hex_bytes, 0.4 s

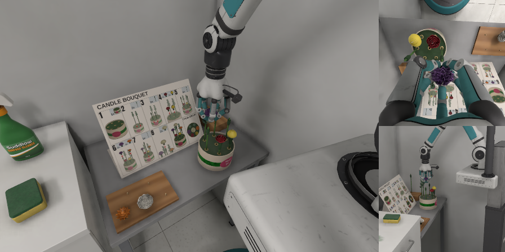R 82 376 531, 0 100 0, -95 0 33, 12, tips 0 -17 145, 14 -4 146, 8 10 145, -6 10 145, -11 -3 146. Camera 628, 1 62 78, 100 -2 0

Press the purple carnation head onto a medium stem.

7ED813876800800800FFF8008008008008008008008008007FF80C800800800800
